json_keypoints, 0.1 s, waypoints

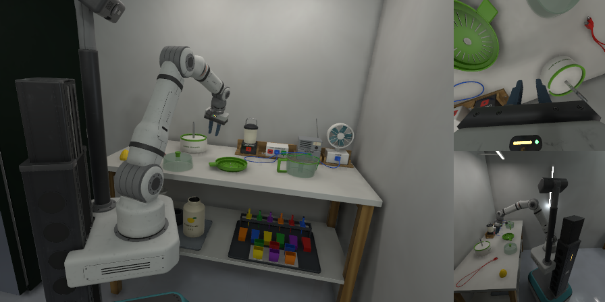R 404 504 144, -4 33 -94, -81 55 23, 27. Base. Camera 97 -764 452, 28 91 -30, 96 -27 6
{"arm": {"points": [408.6, 463.3, 257.3, 422.7, 490.7, 138.9, 384.7, 516.4, 149.7]}, "base": [0.0, 0.0, 0.000]}

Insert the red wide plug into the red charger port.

{"arm": {"points": [408.3, 462.5, 257.4, 423.1, 489.7, 139.1, 385.3, 515.9, 149.8]}, "base": [-20.8, -1.1, 0.115]}
